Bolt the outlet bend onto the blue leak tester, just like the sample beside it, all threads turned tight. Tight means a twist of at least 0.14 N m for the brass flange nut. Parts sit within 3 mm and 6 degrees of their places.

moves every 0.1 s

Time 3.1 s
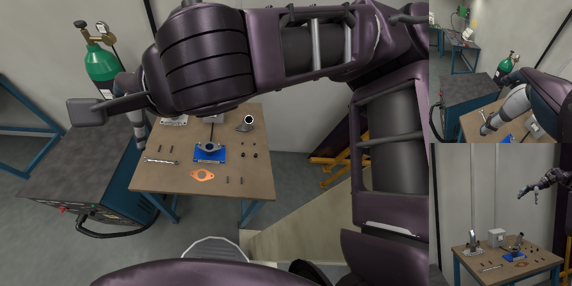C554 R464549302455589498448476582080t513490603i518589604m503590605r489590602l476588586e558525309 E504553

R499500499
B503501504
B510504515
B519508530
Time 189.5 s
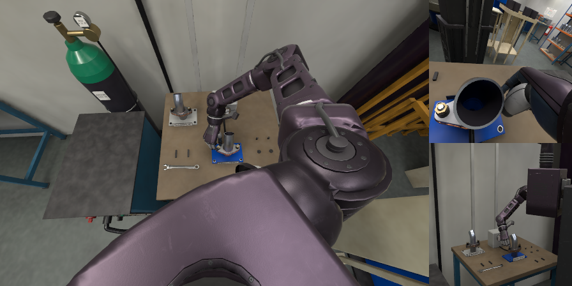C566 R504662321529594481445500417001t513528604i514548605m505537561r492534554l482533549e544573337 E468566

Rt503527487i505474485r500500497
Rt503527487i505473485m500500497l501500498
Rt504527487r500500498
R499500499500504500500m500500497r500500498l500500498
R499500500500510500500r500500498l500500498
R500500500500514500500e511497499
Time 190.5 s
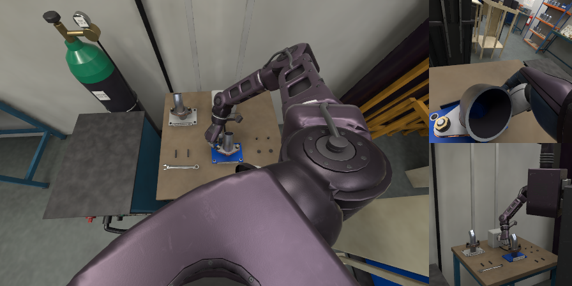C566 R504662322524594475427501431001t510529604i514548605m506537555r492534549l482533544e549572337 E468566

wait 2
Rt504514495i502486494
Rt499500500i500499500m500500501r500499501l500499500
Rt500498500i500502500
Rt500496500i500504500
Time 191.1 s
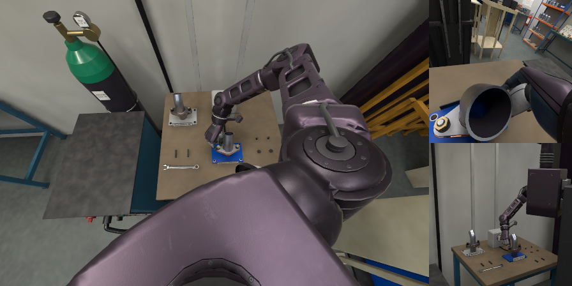C566 R504662322524594475427501431004t510527604i514551606m506537554r492534549l482533544e549572337 E468566

Rt500495500i499506500m500500502r500500501l500500501
Rt502495500i499506499m500499505r500500502l500500503
Rt502497501i499503500m500500505r499501504l500500505
Rm500500504r500500503
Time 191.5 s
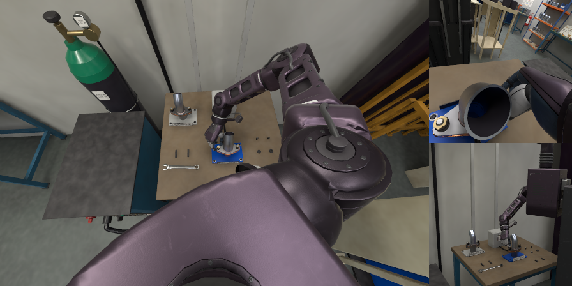C566 R504662322524594475427501431012t512522604i513556605m506537559r492534552l482533547e549572336 E468566

R499498498500499500500m500500503r500499503
R499494499500498500500r500500502l501500501
R498492499500495500500r500500502l501500501
R497491499500492500500m499500501l500500501
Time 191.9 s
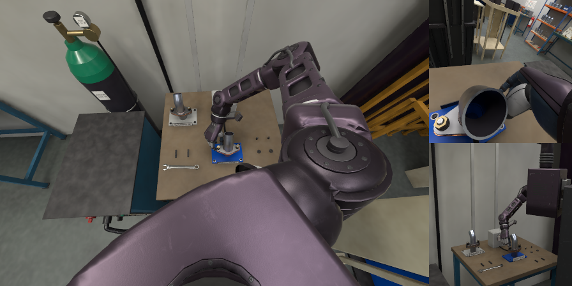C566 R504660322525594476431500428011t512522605i513556605m506536561r492533554l482533549e549571337 E468566

R495492499500488500500r500500501l500500501
R494492499500485500500m500500501
R493493499500483500500
R493493499500482500500
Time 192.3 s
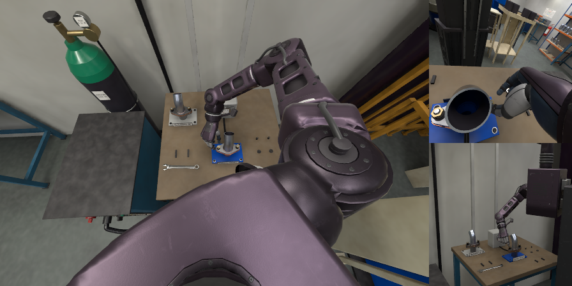C566 R502657322529594482447500415011t512522605i513556605m505536562r492533555l482533550e544570338 E468566

R494493499500482500500e481495504
R494492499500482500500e480495504
R494493499500483500500e481495503
R495494499500485499500
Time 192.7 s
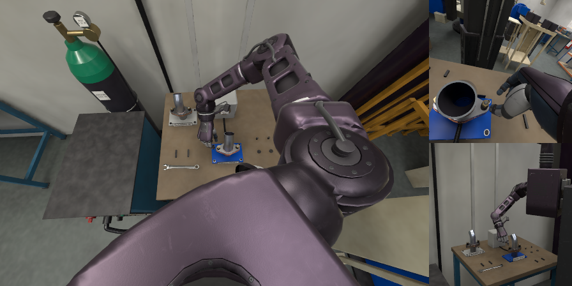C566 R500655322533594489469500405011t512522605i513556605m506536562r492533555l482533550e537569340 E468566

R495495499500487499500
R496496499501489500500
R497496498500491500500
R498497498500494500500
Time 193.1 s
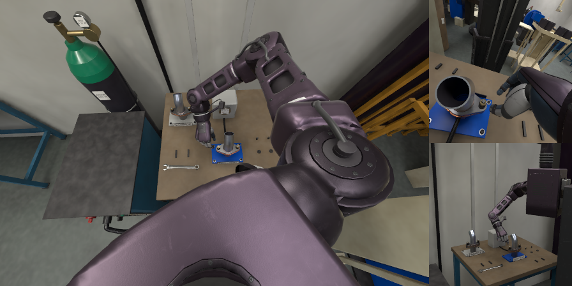C566 R499653322534594494483500401011t512522605i513556605m506536562r492533555l482533550e532568340 E468566

R498498499500497500500
hold
hold
hold
R505504498t501506499i500495499
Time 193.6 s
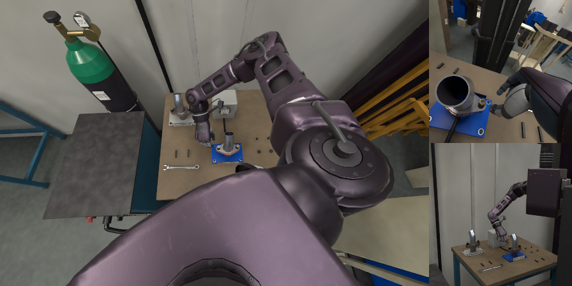C566 R498653322534594495485500401011t512522605i513556605m506536562r492533555l482533550e531568340 E468566

R511508497t502520494i502482494m500500498r500501499l500500499
R514511497t501508498i501493498m499500500r499500500l501500500
R512512497500499500500t502519493i503483493m500500498r500500499l500500499
R509512498t500495502i499505502m500501500r500500501
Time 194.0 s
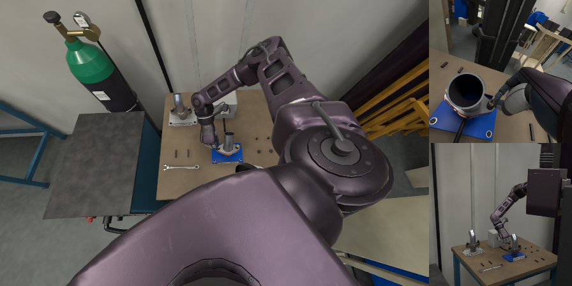C566 R503657322534594495485500401000t513536602i514544602m505536561r492534554l482533549e533570339 E468566

R505511498t501507498i501494498m500500499r500500499l500500499
R502508498t500491503i499508503m500500502r500500501l500500501
R500506498t499492502
hold
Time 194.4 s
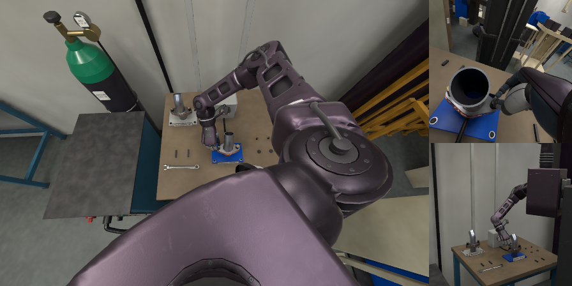C566 R504660321534594495486500401000t514533603i513551605m505537563r492534555l482533550e534572339 E468566

Rt498491502
R501504500t498490502
Rt497490503
Rt497488503
R505503502t496487503
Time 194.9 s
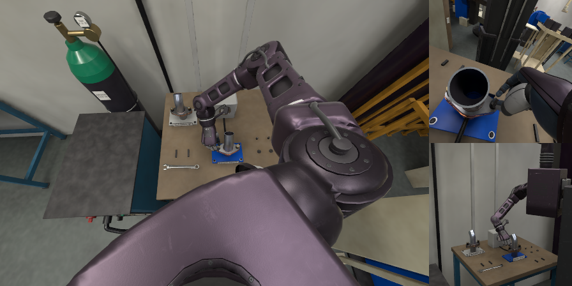C566 R504660322534594495486500401000t514532603i513552605m505537563r492534555l482533550e534572339 E468566

R513504506t496486503
R506500508t499500500e501497501
R487499506t501505499
R476499498t502506499
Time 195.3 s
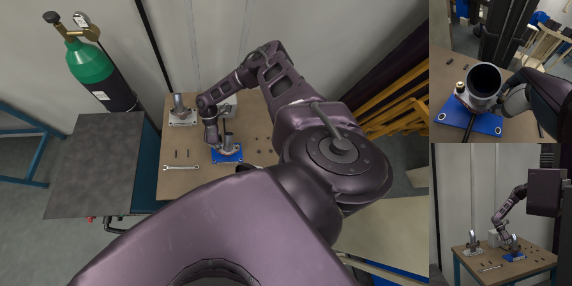C566 R506661324535594495486500401009t511523605i514552605m505537563r492534555l482533550e532572339 E468566

R478499486
R487500482
R509502486t500501500i498504501
R522501498i499501500
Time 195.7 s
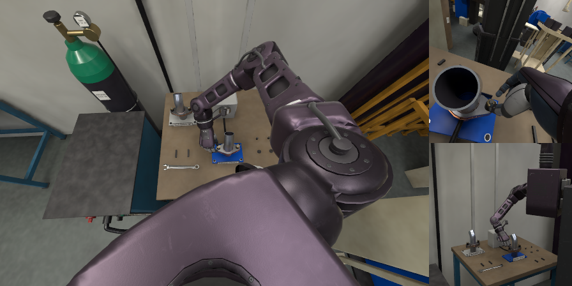C566 R504661319534594495486500401010t512521605i513552605m505537563r492534555l482533550e534572338 E468566

R522500510t501506499
R505500514t504508499
R482499512t501502499e482502500
R473500501e478502500
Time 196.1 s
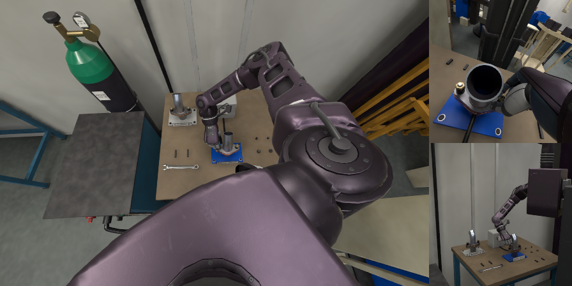C566 R505661324535594494486499401004t513528604i514552605m505537563r492534555l482533550e532573339 E468566

R478499487
R491501483t500499500
R515502486
R525500498
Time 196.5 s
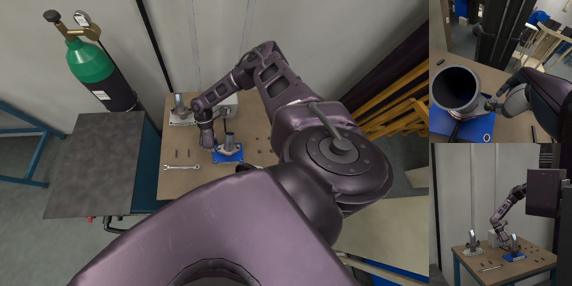C566 R502661319534594495486500401006t511526604i513552605m505537563r492534555l482533550e534572339 E468566

R522500511t504501501
R508502515t511501502
R484501513
R474500500t501501500e477501500
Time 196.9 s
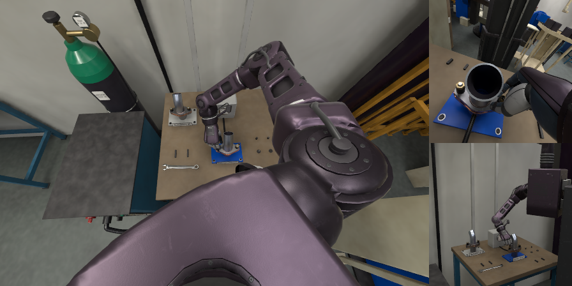C566 R505661324535594495486499401005t514526605i514552605m505537563r492534555l482533550e533573339 E468566

R477499487e486499500
R487499483e499497501
R512501486t499500500
R524500498
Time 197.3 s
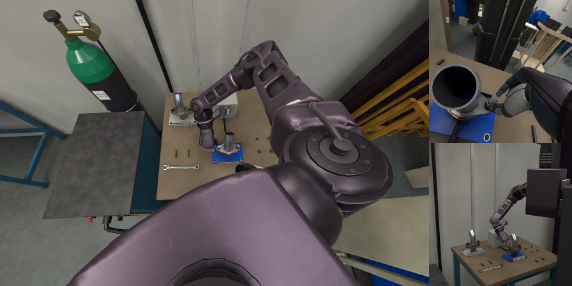C566 R504661319534594495486500401010t510522605i513553605m505537563r492534555l482533550e534572339 E468566

R523500510t503505499
R505499515t505507499
R482499512t501502499
R473500501
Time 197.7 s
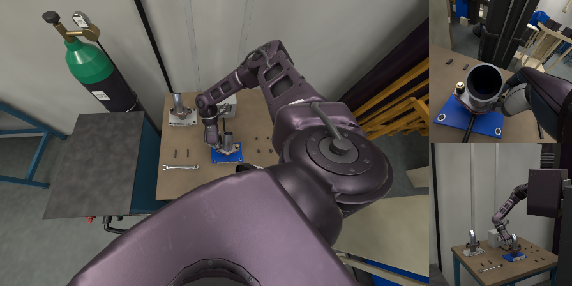C566 R506661324534594495486500401005t513527604i513553605m505537563r492534555l482533550e532572339 E468566

R478500487
R492502483e500499500
R516502486e515494501
R525500498
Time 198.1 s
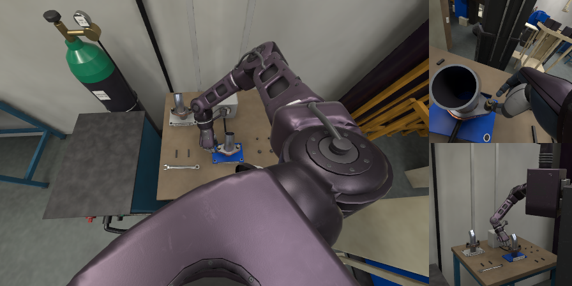C566 R504661319534594495486500401005t508526604i513552605m505537563r492534555l482533550e534572338 E468566

R522500511t505500501
R508501516t513500502
R486500513t509502501
R475500500t502501500
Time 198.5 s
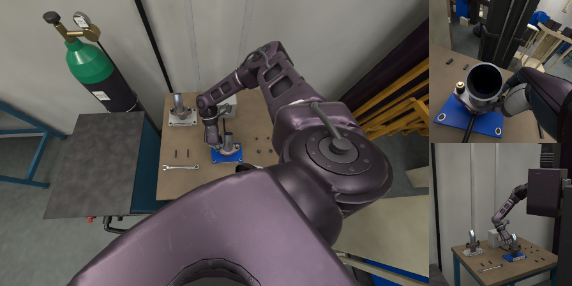C566 R506661324534594495486500401006t513526605i513552605m505537563r492534555l482533550e533573339 E468566

R477500486t499500500
R487499482t498500500i498500500
R512500487e514493502
R524500498
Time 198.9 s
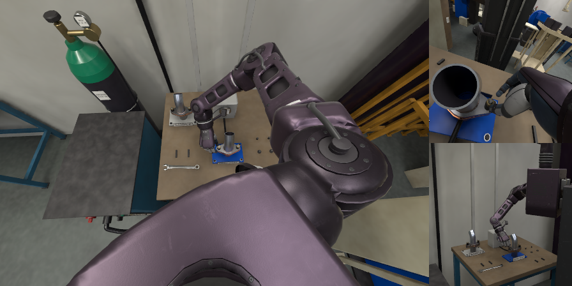C566 R504661319534594495486500401010t511521605i513552605m505537563r492534555l482533550e534572338 E468566

R522499510t502507499
R505499515
R482499512t501502499
R473500500
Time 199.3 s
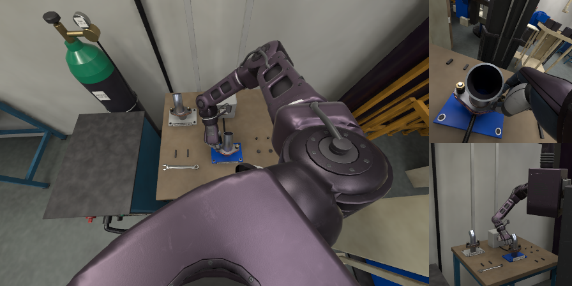C566 R505661324535594495486500401004t512528604i514552605m505537563r492534555l482533550e532573339 E468566

R478500487t500499500
R488500483i498502500
R512500486i499499499
R524500498i499500500
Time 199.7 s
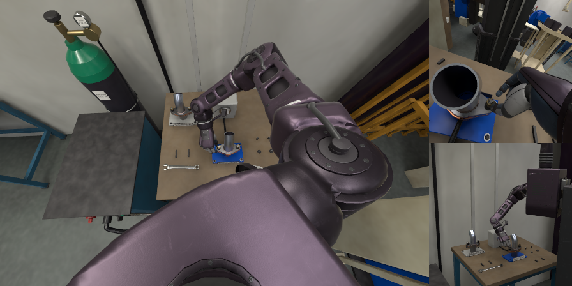C566 R502661319534594495486500401007t511524605i513552605m505537563r492534555l482533550e533573338 E468566

R523500511
R507501515t509505500
R483499512t503503500
R474499501t501501500
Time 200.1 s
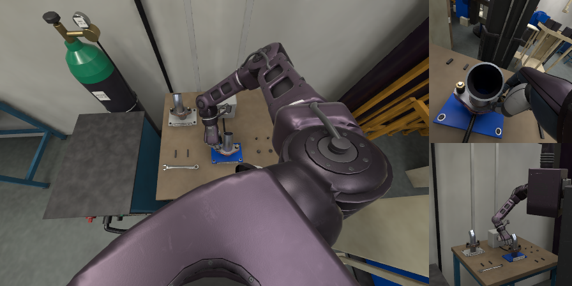C566 R506662323534594495486500401005t513526605i513552606m505537563r492534555l482533550e533573338 E468566

R477499487
R490499483i499496499
R515501486t499500500
R526500498
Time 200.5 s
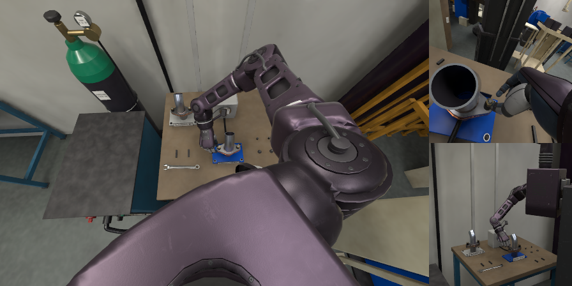C566 R504661319534594495486500401006t508526604i513552606m505537563r492534555l482533550e535574338 E468566

R523500511
R508501516t513501501
R485500512
R474500500t502500500
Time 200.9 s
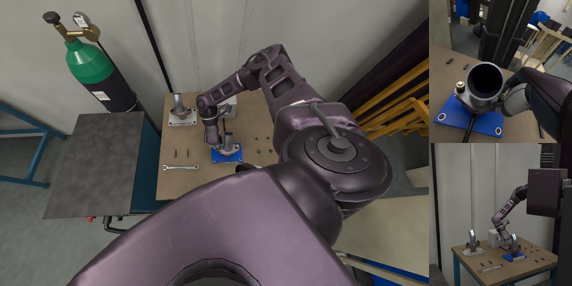C566 R505661324534594495486500401004t514527604i514550605m505537563r492534555l482533550e533574338 E468566

R477500486t499500500i499502500
R487499482
R501499485i497511503e512494502
R511501495t497504499i498505501
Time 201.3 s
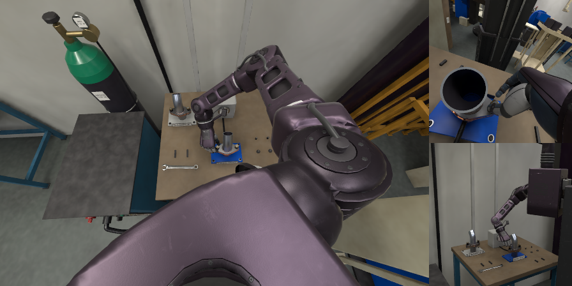C566 R503661319535594495486500401011t516520606i513552605m505537563r492534555l482533550e533574338 E468566

R505500504t496508498i499501500
R497499508t497508498i500499500
Rt498506499
hold
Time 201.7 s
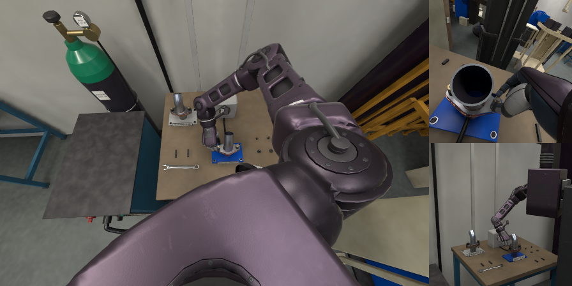C566 R504661321534594495486500401005t513526604i513552605m505537563r492534555l482533550e534573338 E468566

hold
hold
R507500502
R511499506
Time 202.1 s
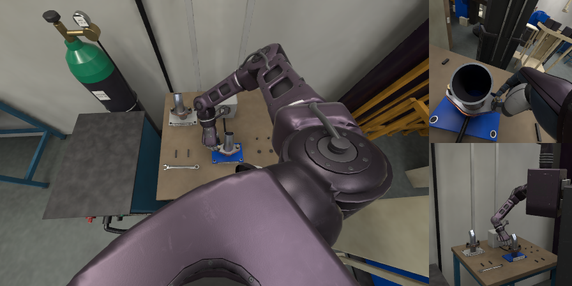C566 R505661322534594495486500401004t511528604i513552606m505537563r492534555l482533550e535573338 E468566

R498499507t500501500
R480500504t501498500
R477500492
R483499484t501498500
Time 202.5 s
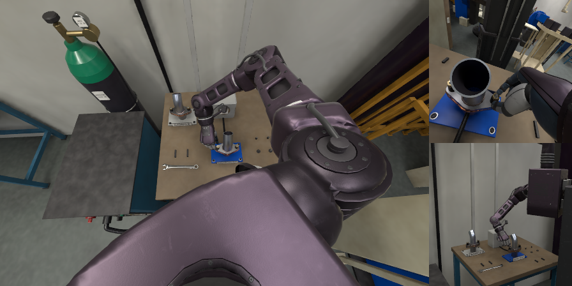C566 R501661323534594495486500401005t512528604i513555606m505537563r492534555l482533550e531575338 E468566

R506500483e509495501
R523500490
R524499504
R516501515t509500502
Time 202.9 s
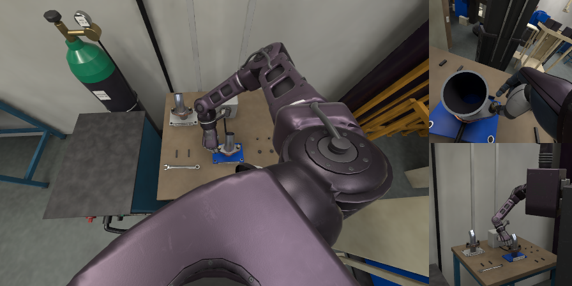C566 R505661319533594495486500401005t502527603i513552606m505537563r492534555l482533550e537573338 E468566

R499502515t516500503
R479501508
R476500493t501501500
R481499484t498500499
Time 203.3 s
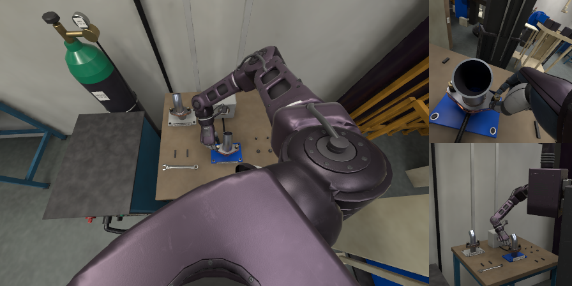C566 R501661323534594495486500401006t515527605i513555606m505537563r492534555l482533550e530575338 E468566

R505499483e508494502
R523500490
R525499504
R516500515
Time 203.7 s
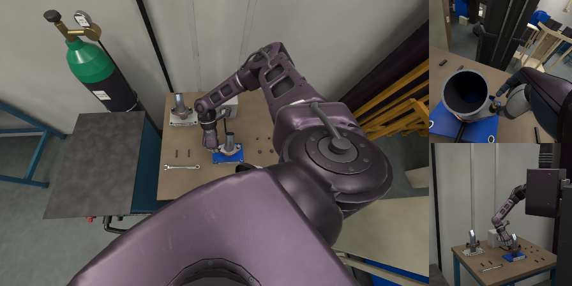C566 R506661319534594495486500401007t500524603i513552606m505537563r492534555l482533550e537573338 E468566

R498501515t515503502
R477500508t505502500
R476500492t501501500
R481499483t499500500
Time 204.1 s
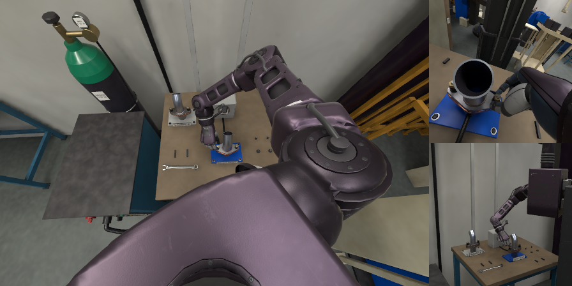C566 R501661323534594495486500401006t514527605i513555606m505537563r492534555l482533550e530575338 E468566

R504500483i499497499
R521500490t499500500e519494501
R517499501e511495501
R505501507t508502500
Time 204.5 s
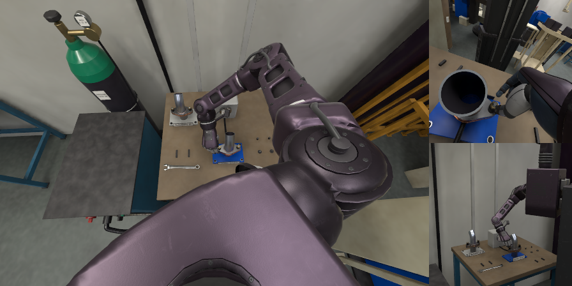C566 R505661319534594495486500401005t502526603i513552605m505537563r492534555l482533550e536573338 E468566

R499501507t514501501
Rt513502500
Rt507502500
Rt503502500
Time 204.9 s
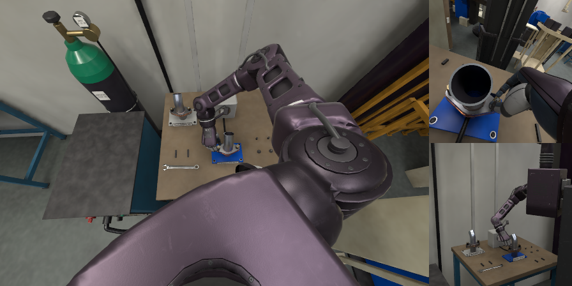C566 R504661321534594495486500401005t517526604i513552605m505537563r492534555l482533550e534574338 E468566

Rt497501500
Rt495500500
Rt495496500i500504500
Rt496495500
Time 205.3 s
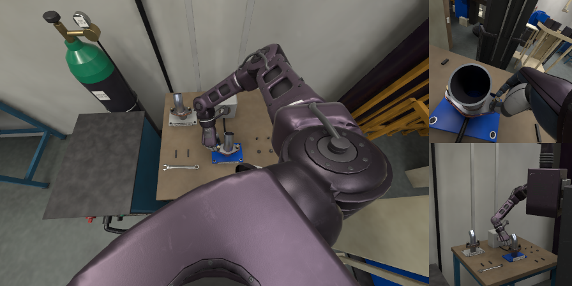C566 R504661321534594495486500401007t514525605i513552605m505537563r492534555l482533550e534574338 E468566

Rt497496499
Rt500499500
R500499499
R499495499500499500500
